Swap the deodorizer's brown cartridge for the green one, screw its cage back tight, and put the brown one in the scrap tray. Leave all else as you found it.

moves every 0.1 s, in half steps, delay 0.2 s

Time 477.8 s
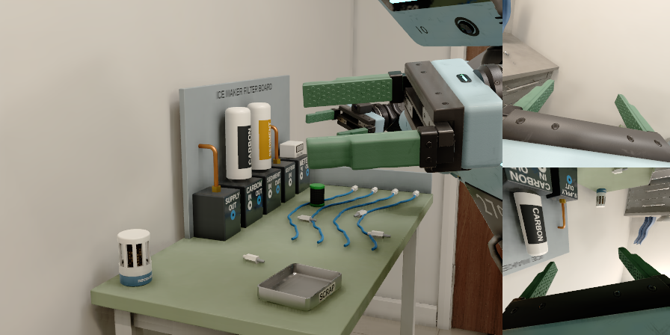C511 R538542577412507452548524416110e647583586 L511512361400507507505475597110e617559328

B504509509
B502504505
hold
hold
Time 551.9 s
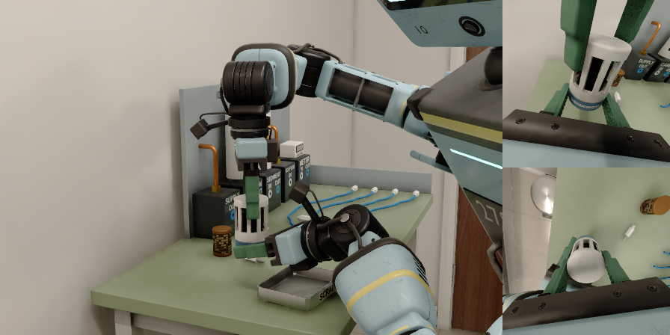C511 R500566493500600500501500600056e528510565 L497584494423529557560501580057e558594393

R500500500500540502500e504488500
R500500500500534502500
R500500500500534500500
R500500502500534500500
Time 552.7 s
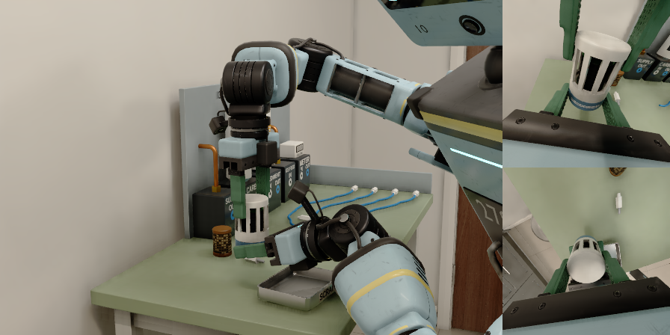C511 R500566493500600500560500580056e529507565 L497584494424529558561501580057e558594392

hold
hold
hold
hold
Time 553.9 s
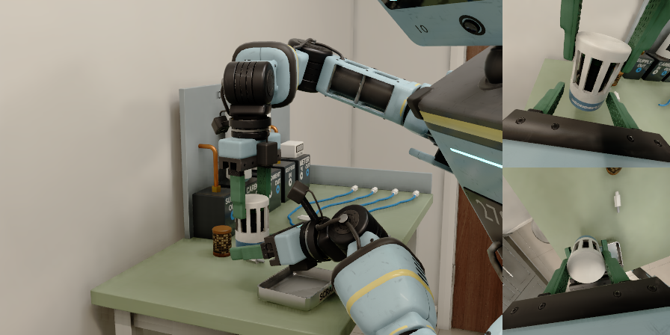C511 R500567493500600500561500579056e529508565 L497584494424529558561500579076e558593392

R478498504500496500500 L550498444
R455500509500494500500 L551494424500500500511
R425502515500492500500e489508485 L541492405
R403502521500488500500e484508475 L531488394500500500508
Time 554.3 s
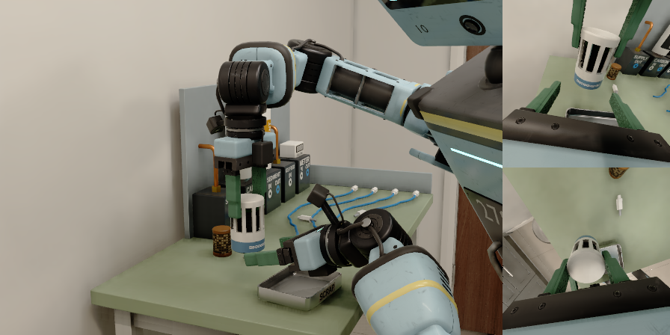C511 R497566494500600500560500580056e529508564 L506583485424529558561501579096e561595385

R389502522500486500500e477514464 L523488398
R385502524500486502500e475516456 L518490413
R387502524500486502500 L512492443
R391502524500486502500 L508496469
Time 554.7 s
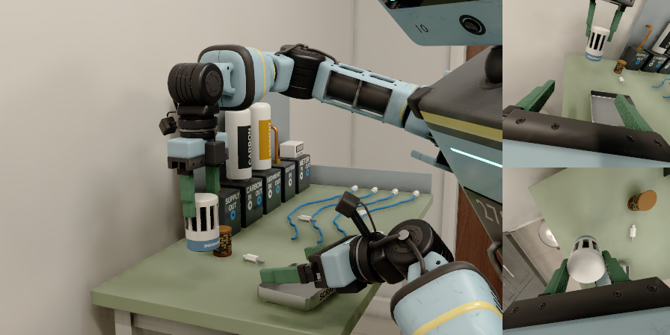C511 R476567498501600500552500585056e525511559 L512581463424529558561501579108e570593364

R403514521500486502500 L501498488
R417530518502488502500 L500500496
R443552510502492502500
R468570504
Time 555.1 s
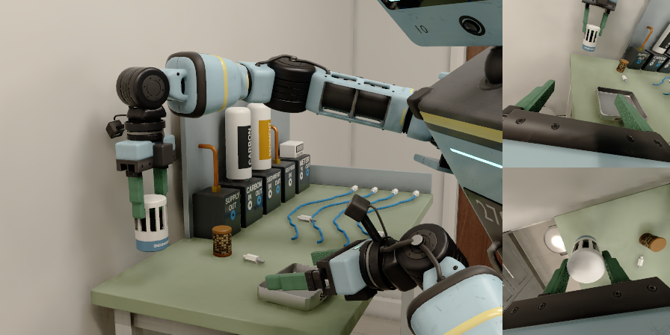C511 R454570503501600500543500590056e519516546 L514580457424529558561501579108e574590355

R486566503e493530490
R496546502e498514498
R500524500
R500510500
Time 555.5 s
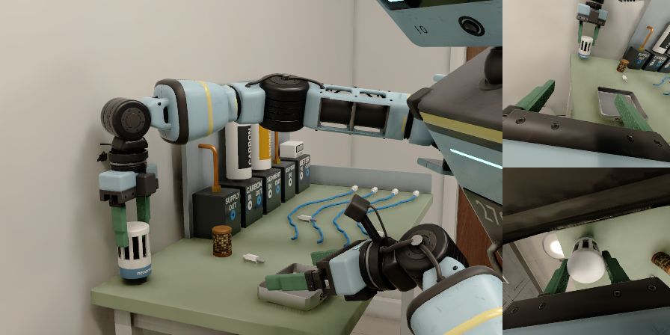C511 R447583505500600500541499591056e516524539 L514580457424529558561501579108e574590355

hold
R500500500
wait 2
R500500500500500500518
hold
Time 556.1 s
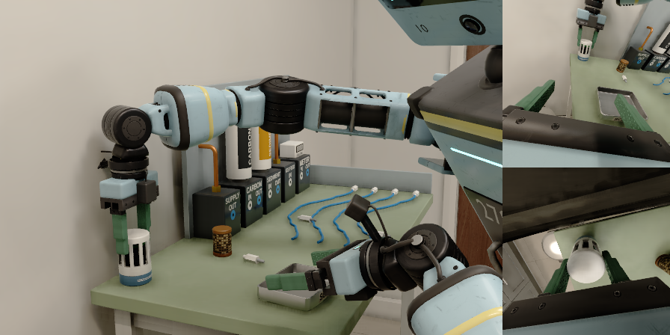C511 R447585505500600500541500591056e516525539 L514580457424529558561501579108e574590355

hold
hold
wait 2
R500482500
R502462500
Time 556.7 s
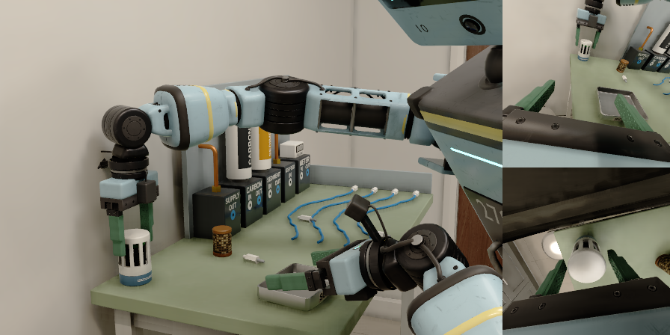C511 R447585505500600500541500591074e516525539 L514580457424529558561501579108e574589355

R506450504
R513452509500498502497
R528468524500494506500
R545488535501488512500
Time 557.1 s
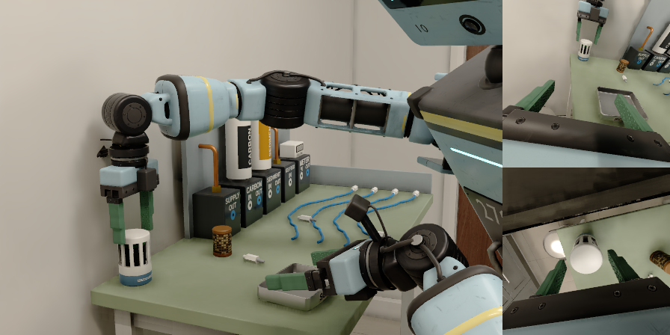C511 R448578505500600500541500591074e516522540 L514580457424529558561501579108e574589355

R557500546503486514500e544476607
R566504549503486516500
R572506553503484516500
R578510557503482516496
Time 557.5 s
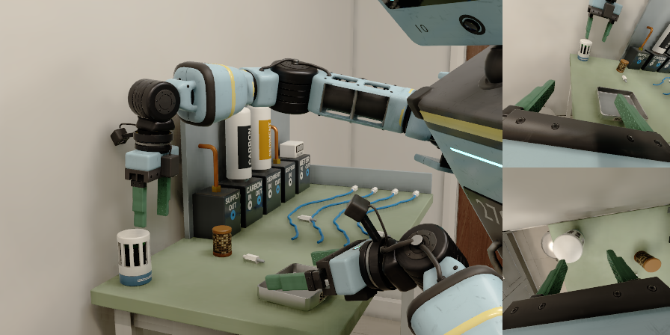C511 R456574512491600501534502594071e523517558 L514580457424529558561501579108e574589355

R582510560505482516500
R582510560505482518496
R578510557505484516500e580516581
R572510553505486514500
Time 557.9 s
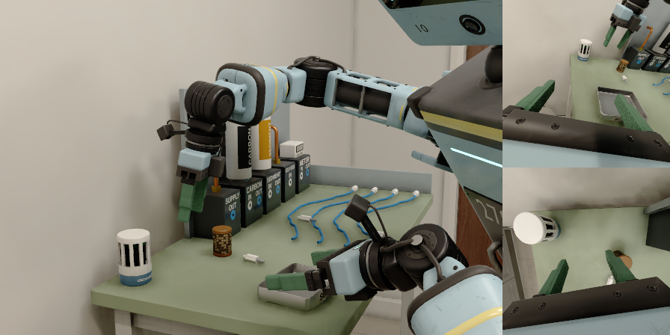C511 R473576524478597503522502598067e537517580 L514580457424529558561501579108e574589355

R557508540505488512500
R540506529505492508500
R521504517504496504500
R506502506502498502500
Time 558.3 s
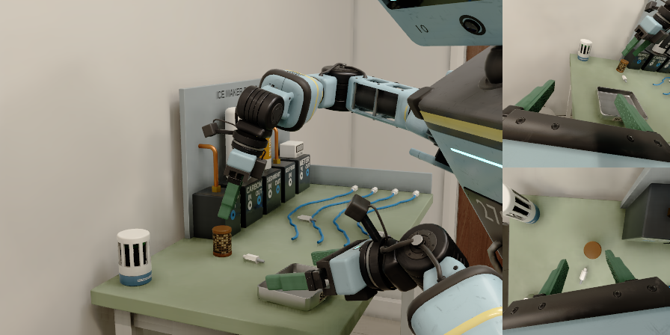C511 R488578536466594503511501599066e553522596 L514580457424529558561501579108e574590355

hold
hold
R500502500500500498496
R492518501
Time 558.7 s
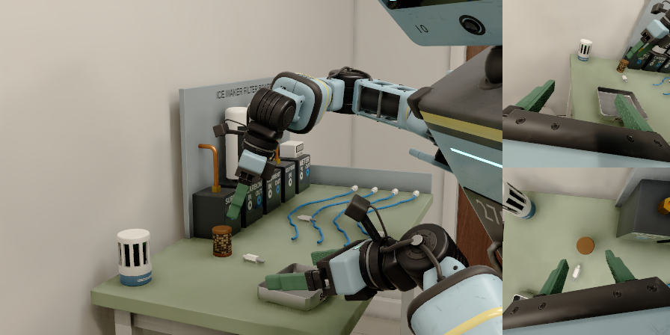C511 R491578538463593504509499600066e557524598 L514580457424529558561501579108e574590355

R480536501500500500493
R470552504
R466560504500500500497
R472554504e483506491
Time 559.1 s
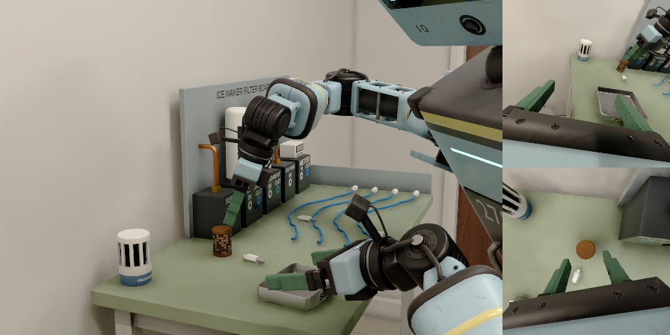C511 R488583538464593504509499600057e555525597 L514580457424529558561501579108e574590355

R482538503e485502489
R490518503
hold
hold
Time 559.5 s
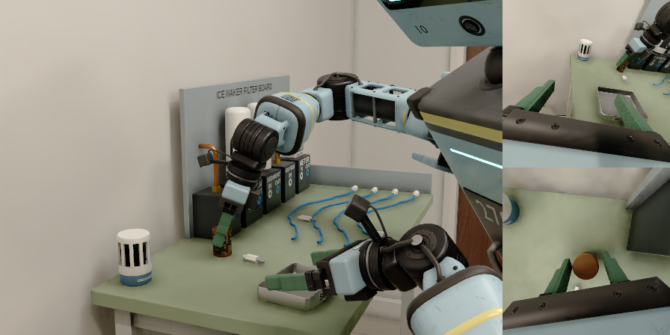C511 R483594539464593504509499600054e551526595 L514580457424529558561501579108e574590355

hold
R500500498500500500460
R500500500500500500460
R500500500500500500460
R500500500500500500461
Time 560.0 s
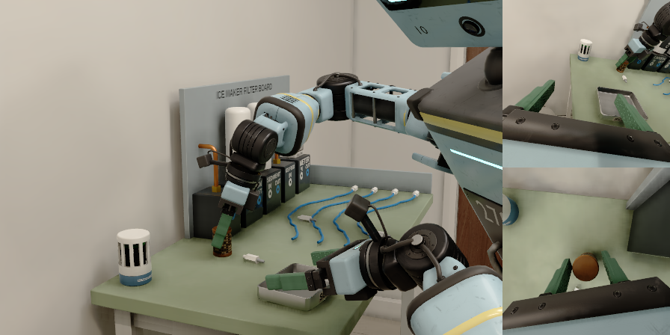C511 R483594539464593504509499600050e551527594 L514580457424529558561501579108e574590355

hold
hold
R500478500500498500500
R502456498500496500500
R504440494500490500500
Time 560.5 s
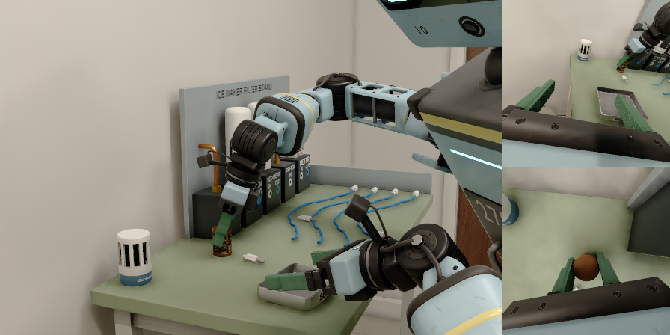C511 R483594539464593504509499600038e551527594 L514580457424529558561501579108e574590355

R509438485500484500500
R524454464500482500500
R540474439500480500500e491484493
R554488418500478500500e481476483
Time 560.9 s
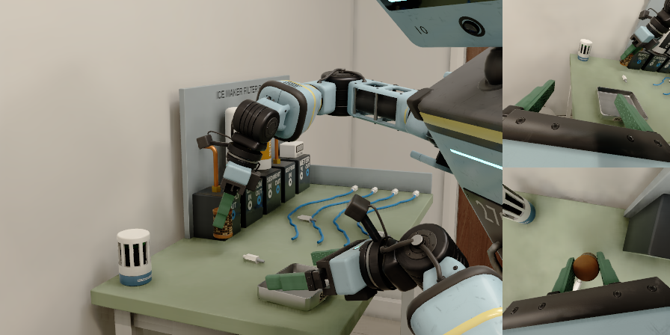C511 R484582537464593501501499600038e553524595 L514580457424529558561501579108e574590355

R564494407500478500500
R565498403500478500500
R565500403500476498500
R567500403500476498500e453474453
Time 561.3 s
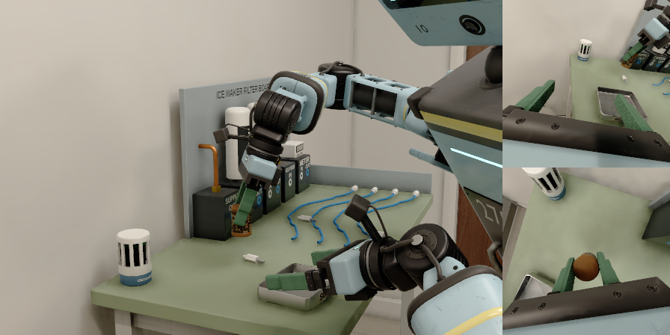C511 R495578521463593496485499599038e549520592 L514580457424529558561501579108e574590355

R565500405498476500500e452472443
R560504412498478500500e451478437
R553510424500480498500e453488437
R537520449500484498500e467500456
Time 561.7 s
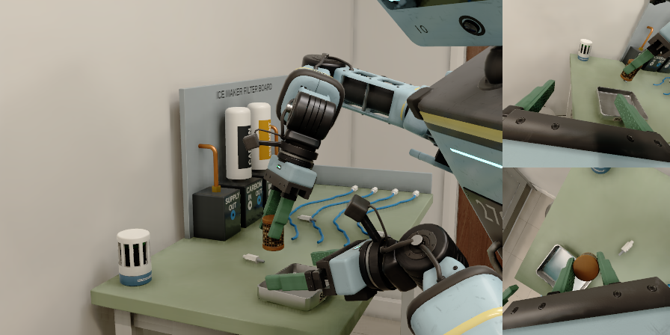C511 R509578500465593489468499595038e538515581 L514580457424529558561501579108e574590355

R518524475498488500500e484506479
R507516491498492500500e496506494
Re500502500
hold
